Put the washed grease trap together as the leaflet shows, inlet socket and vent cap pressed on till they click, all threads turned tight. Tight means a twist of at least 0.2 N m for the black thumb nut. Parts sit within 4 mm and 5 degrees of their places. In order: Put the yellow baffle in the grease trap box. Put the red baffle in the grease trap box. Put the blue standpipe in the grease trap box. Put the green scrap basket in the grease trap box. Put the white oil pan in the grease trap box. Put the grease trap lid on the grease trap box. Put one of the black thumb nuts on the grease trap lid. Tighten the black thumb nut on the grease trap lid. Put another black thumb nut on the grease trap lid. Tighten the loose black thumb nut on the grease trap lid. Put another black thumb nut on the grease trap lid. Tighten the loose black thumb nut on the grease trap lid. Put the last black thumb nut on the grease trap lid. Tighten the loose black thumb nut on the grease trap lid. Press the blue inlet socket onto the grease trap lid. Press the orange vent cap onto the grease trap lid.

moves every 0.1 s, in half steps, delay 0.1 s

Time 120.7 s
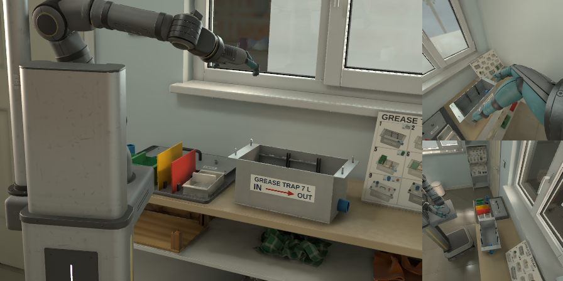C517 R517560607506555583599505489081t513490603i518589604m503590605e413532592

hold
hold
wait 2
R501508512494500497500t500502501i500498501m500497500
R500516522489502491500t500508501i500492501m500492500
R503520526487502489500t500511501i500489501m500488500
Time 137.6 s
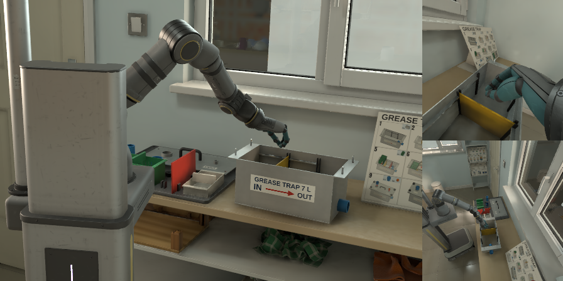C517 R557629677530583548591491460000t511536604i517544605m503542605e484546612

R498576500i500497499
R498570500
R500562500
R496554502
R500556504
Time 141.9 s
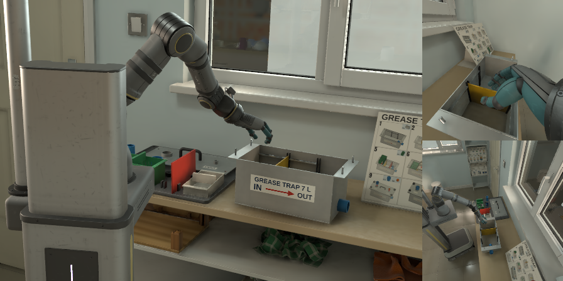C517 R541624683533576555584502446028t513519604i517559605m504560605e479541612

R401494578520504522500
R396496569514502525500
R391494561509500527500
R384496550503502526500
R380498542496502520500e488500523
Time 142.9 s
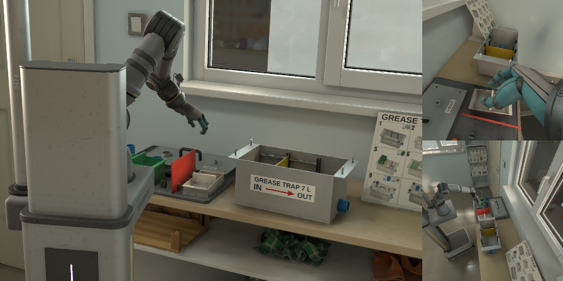C517 R492625705519580558581520445028t513519604i517559605m504560605e472541625

R445546489483476472500
R463550488485480475500
R477548486488484479500
R489534491
R496518496497496494500
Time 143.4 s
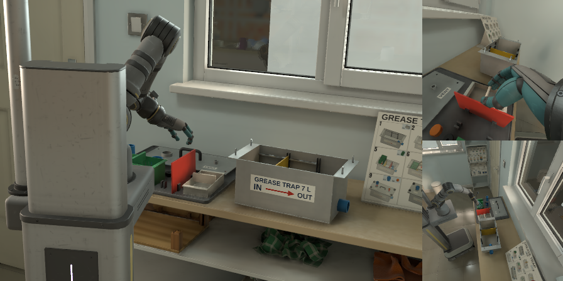C517 R482635703526582551590498457028t513519604i517559605m504560605e469545636

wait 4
R502500500
hold
R504500500
hold
hold
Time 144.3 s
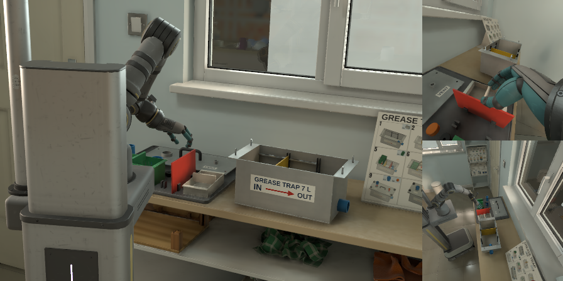C517 R482636703527582551591497458028t513519604i517559605m504560605e469546637

hold
R503522506498498500500
R505548514
R508574517
R508582515e518564544
R505572510
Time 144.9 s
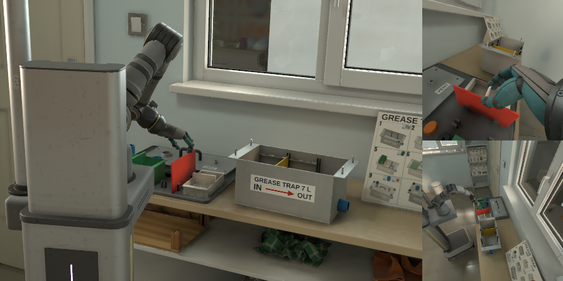C517 R483643704526582550591496459028t513519604i517559605m504560605e471551642

R505556506
R502530504
R502514500
R500502500
Rt500503500i500498500m500497500
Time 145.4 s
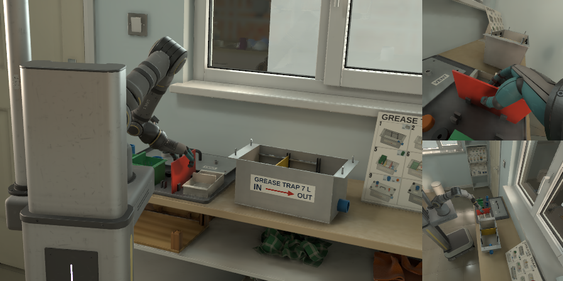C517 R483655706526582551591496459028t513519604i517559605m504560605e473560647

Rt500505500i500496500m500495500
Rm500495500
Rt500504500i500496500m500495500
Rt500504500i500496500m500495500
Ri500496500m500495500
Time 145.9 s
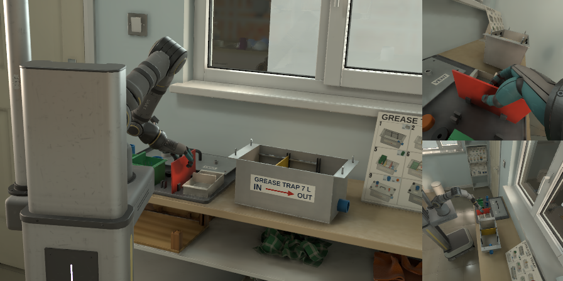C517 R483655706526582551591496459018t513524604i517555605m504554605e473560647

Rt500504500i500496500m500495500
Rt500504500i500496500m500495500
Rt500504500i500496500m500495500
Rt499504500i500496500m500495500
Rt499504500i500496500m500495500
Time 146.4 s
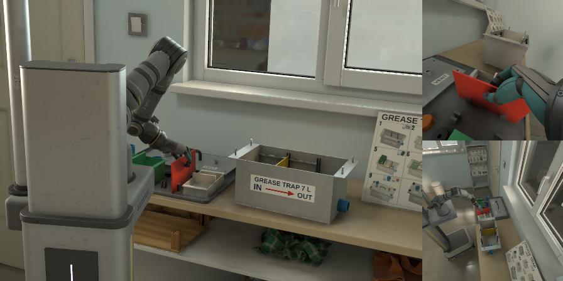C517 R483655706526582551591496459006t513529604i517549605m504547606e473560647

Rt500501500i500495500m500499499
Rt500499500i500495500
Rt500504499i500499500m500497499
Rt500509497i500498498m500496499
hold
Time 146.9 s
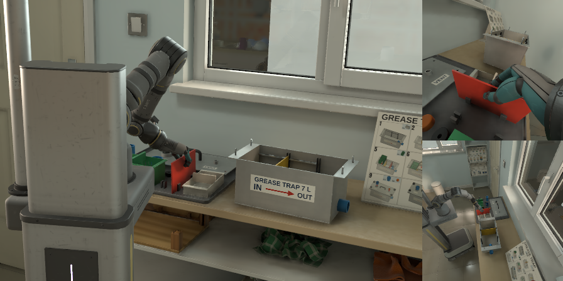C517 R483655706526582551591496459002t513530605i517544606m504545605e473560647

Ri500497498m500496498
hold
Rm500495498
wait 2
R500474500
R500446500
R502410500
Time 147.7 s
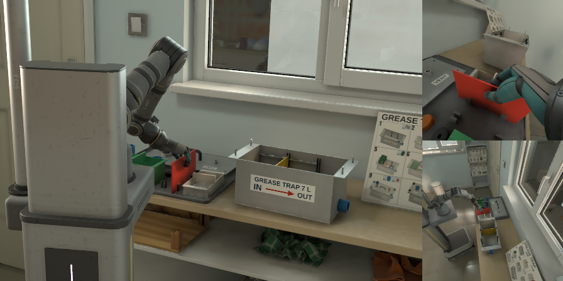C517 R483654706526582550591496459000t512532604i518545605m503544606e473559647

R506388497500498498500e486428443
R518374494498492496500
R531372489495486490500
R548382481493476487500
R562396476492468481500
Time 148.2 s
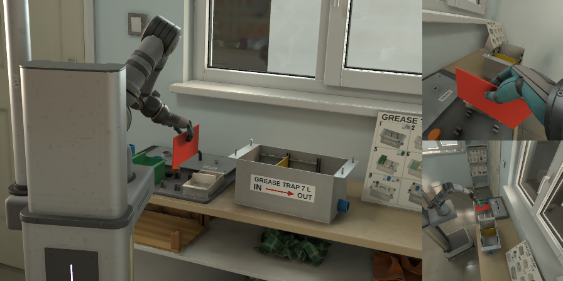C517 R486630705526582551593494463000t513532604i518545605m503543606e469543633

R583416468490464481500
R601432462492466481500
R614450455493472487500
R620464452495478490500
R624472452497482492500e494492462
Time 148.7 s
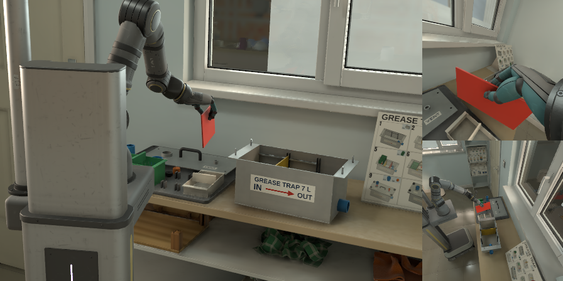C517 R504611697524582552597480488000t513532604i518545605m503543606e457530615

R626476451497482492500
R628478451497480492500
R626478451497480492500i500497499m500495497
R626478451497480492500
R624478450497482492500
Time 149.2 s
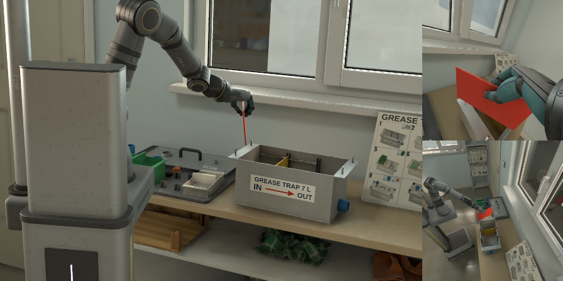C517 R532606686521582553596474503000t513532604i518545605m503543606e459530608

R626478449499486494500
R624480450500492498500
R616486454503506508500
R605494460506520518500
R589504469508530523500
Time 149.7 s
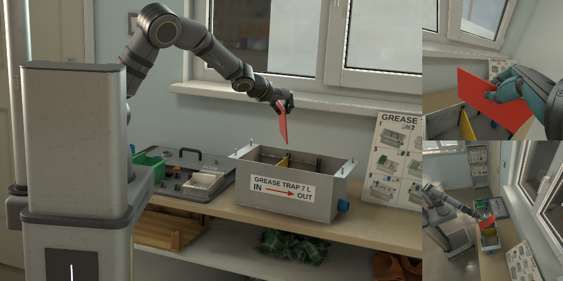C517 R559602674517583554595472512000t513532604i518545605m503543605e472535601

R576508474508534523500
R562514480508532519500
R547518483506528518500
R531522489503522514500
R520522494503518510500
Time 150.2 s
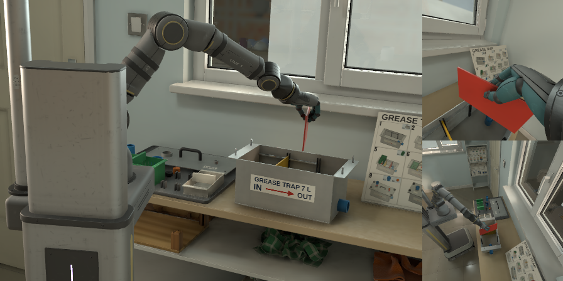C517 R576605667515582555599489489000t513532604i518545605m503543605e475540617

R514532497503516508500
R512538497503514508500
R510532499501510506500
R506516499500506504500
hold
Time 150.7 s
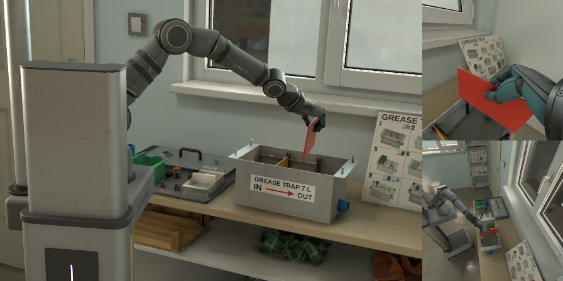C517 R580612666515582555597497477000t513532604i518545605m503543605e478544623

hold
R498500500
hold
hold
hold
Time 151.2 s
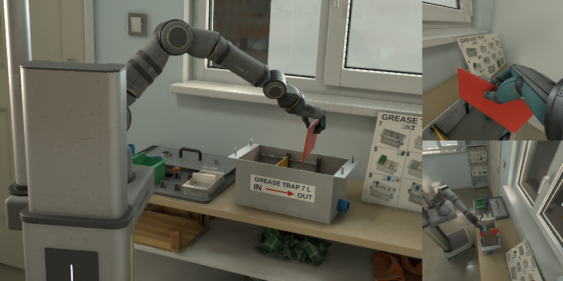C517 R580613666516582555597498476000t513532604i518545605m503543605e478544624

hold
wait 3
R498508500500494496500
R498514498499488490500
R498520498499484486500
R500520498498482484500
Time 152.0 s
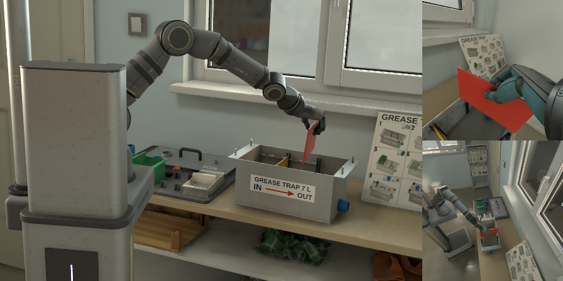C517 R580614666516582555598495479000t513532604i518545605m503543605e479544621

R500522500497486486500
R500520500t499507498m501496498
R498516502500502496500
R498512502502512500500
R498506502502520500500
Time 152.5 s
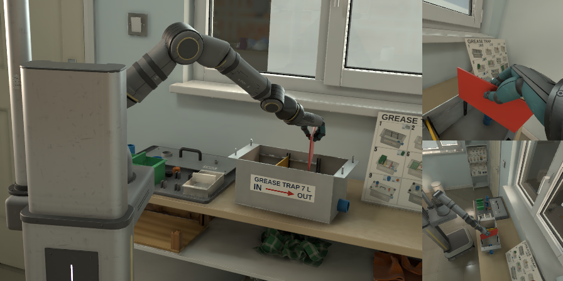C517 R580619666518582555598487487000t513531604i518545605m503543605e485546611

R496502502500528500500
R496502502498528500500
R496496502500526500500e466498568
hold
R500496498500508500500
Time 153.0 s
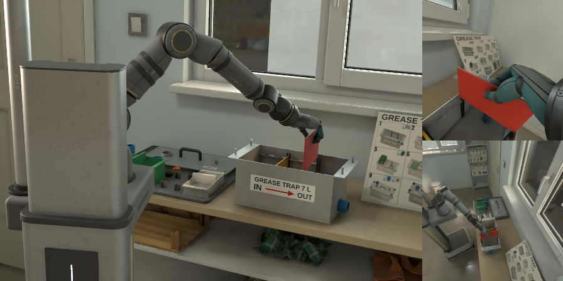C517 R580620666528581551594487470000t513531604i518545605m504543605e479545623

hold
hold
hold
R500504502498502498500
R500508502
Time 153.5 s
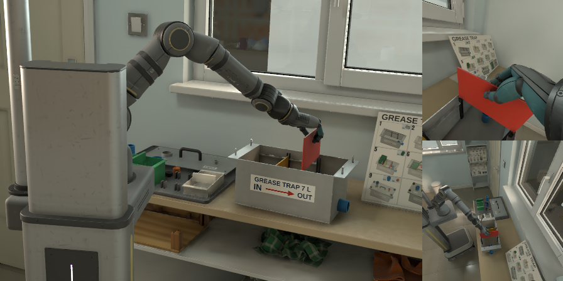C517 R580620666529581550593487466000t513531604i518545605m504543605e478545626

R500514502498502500500
R500518500
R500514500
R500508500
hold
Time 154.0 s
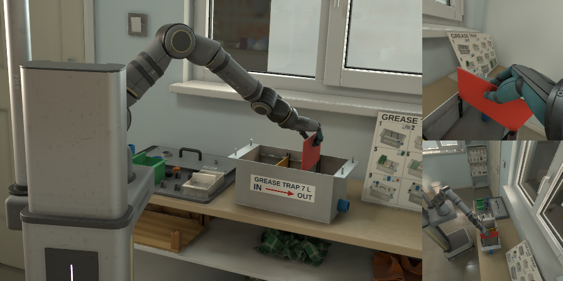C517 R580623666530582549593487466000t513531604i518545605m504543605e479547626

hold
hold
R500512500
R498528500502500502500
R498546500
R500556500
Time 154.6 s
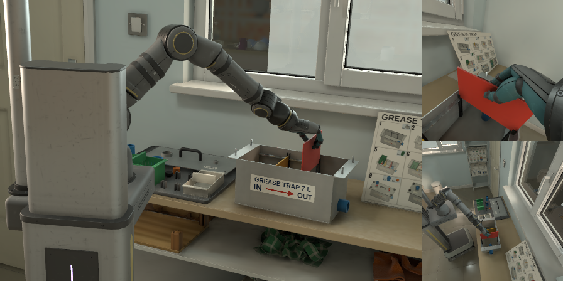C517 R580625666530582549593487465000t513531604i518545605m504543605e481548625

R500564500
R500568500
R498564500
R498554502
R498540502
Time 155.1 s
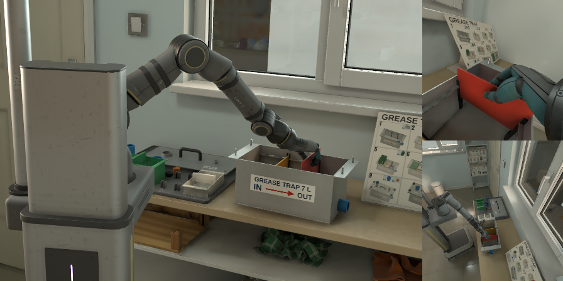C517 R580639666529582550593488465000t513531604i518545605m504543605e489555621

R500528500
R500516500
hold
hold
hold
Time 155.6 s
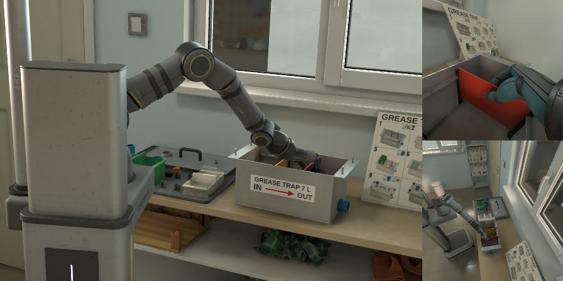C517 R580646666529582550593488465000t513531605i518545605m504543605e491559621

Rt500504499i500498499m500498499
Rt499500500i500499500m500499500
Rt500499500i500501500m500501500
Rt500498500i500502500m500502500
Rt500498500i500503500m500503500
Rt500497500i500503500m500503500
Rt500492500i500509500m500511500
Rt500494500m500511500
hold
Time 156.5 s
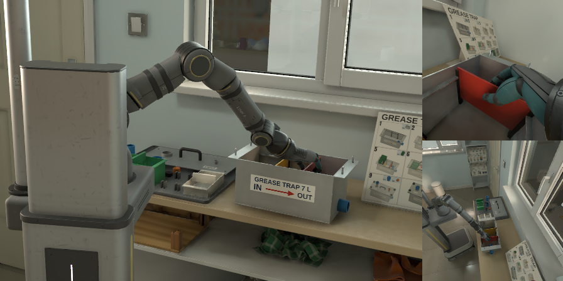C517 R580646666529582550593488465014t513525605i518552605m503551605e491559621

hold
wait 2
R498494500
R498482498
R498466496
R496454496
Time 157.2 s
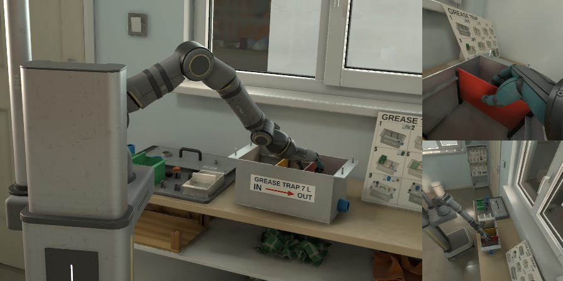C517 R580645666529582550593488465021t513522605i518556605m503557606e491558621

R496448496
R495450494
R497462494
hold
R500492500
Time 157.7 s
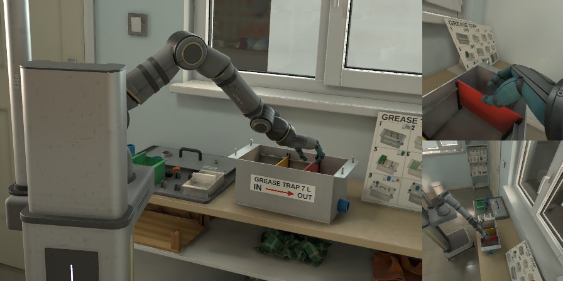C517 R579634664529582550593488465021t513522605i518556605m503557606e486551621

hold
hold
hold
R483482512498494496500t500495500i500505501m500505500
R464468522495488490500t500489500i500511501m500510500
R435460539492480485500t500486500i500513500m500513500
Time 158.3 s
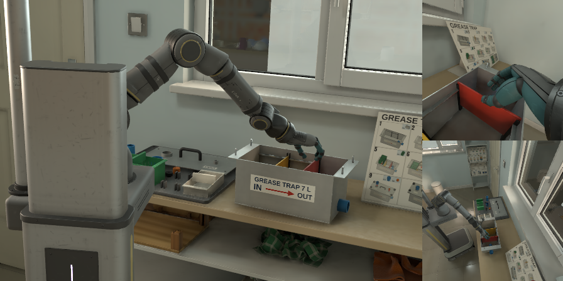C517 R578632665529582550593486467026t513520605i518559606m503559606e485550621

R414468549490472481500
R403480560490466479500
R402490562492462477500
R401498560494460479500
R403502558496460478500
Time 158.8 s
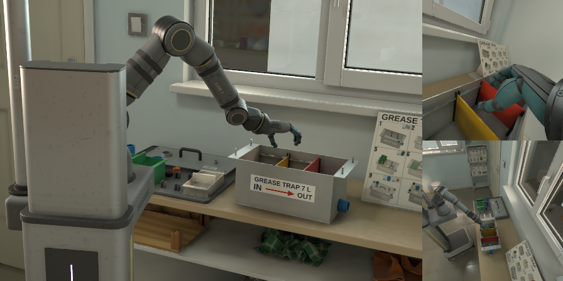C517 R559627677531581551595470490050t513508605i518570605m503571606e478543618

R401502560498458480500
R398504562500458482500e498498496
R394504565504456483500
R394504565507458485500
R396504563509456487500
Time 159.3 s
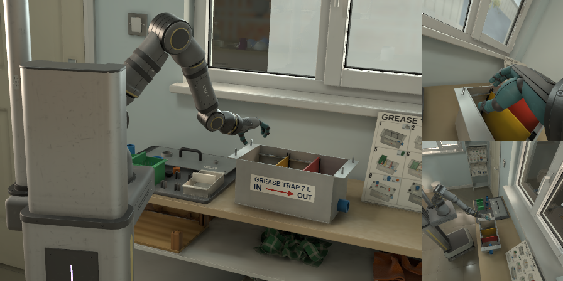C517 R536627691525577559587456520050t513508605i518570605m503571606e477541617

R398504562507456487500
R397506560507456487500
R398504562505456485500
R400504562503456486500
R400504562498456484500
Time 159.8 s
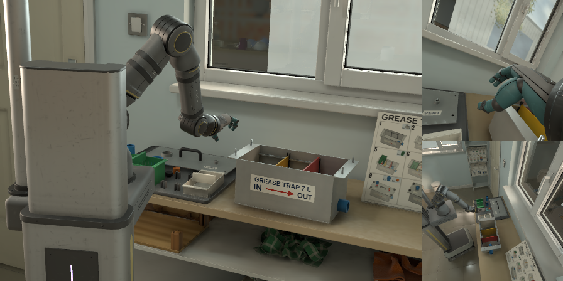C517 R513628705511572569571446545050t513508605i518570605m503571606e478543621

R402504562498458484500
R400502562498458484500e503514526
R402502562496458484500
R402500562492458483500
R405502560486460483500
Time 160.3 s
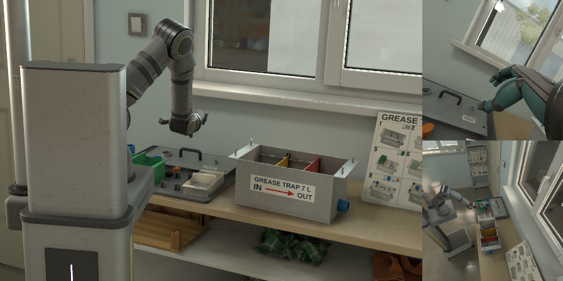C517 R490629720498573569545440566050t513508605i518570605m503571606e478546627

R407500559480464482500
R409500557476466482500
R411498557474468482500
R411500557470470485500
R409500557466474485500
